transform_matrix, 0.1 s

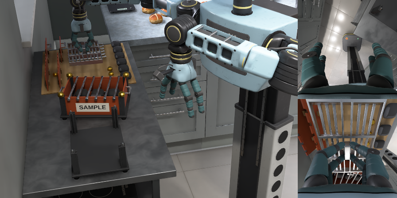R 304 -682 167, 0 -1 -100, -92 40 0, 8, tips 19 -12 130, 19 12 131, -19 12 131, -19 -13 130. L 397 108 296, 0 0 -100, 0 -100 0, 112, tips 19 66 131, 19 -66 131, -19 -66 131, -19 66 131. Base. Camera 1084 951 960, -48 -71 -51, -81 58 -4
right matrix: -0.400 -0.917 -0.003 0.304 -0.916 0.400 -0.008 -0.682 0.008 0.000 -1.000 0.167; gripper: 0.008; thumb: 0.019 -0.012 0.130; index: 0.019 0.012 0.131; middle: -0.019 0.012 0.131; ring: -0.019 -0.013 0.130
left matrix: 1.000 0.001 -0.003 0.397 0.001 -1.000 0.002 0.108 -0.003 -0.002 -1.000 0.296; gripper: 0.112; thumb: 0.019 0.066 0.131; index: 0.019 -0.066 0.131; middle: -0.019 -0.066 0.131; ring: -0.019 0.066 0.131
base: 0.000 0.000 0.000

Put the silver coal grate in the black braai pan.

right matrix: -0.399 -0.917 -0.005 0.328 -0.917 0.399 -0.005 -0.633 0.007 0.002 -1.000 0.189; gripper: 0.000; thumb: 0.019 0.009 0.118; index: 0.019 -0.022 0.108; middle: -0.019 -0.023 0.107; ring: -0.019 0.022 0.109
left matrix: 1.000 0.001 -0.003 0.397 0.001 -1.000 0.000 0.108 -0.003 0.000 -1.000 0.296
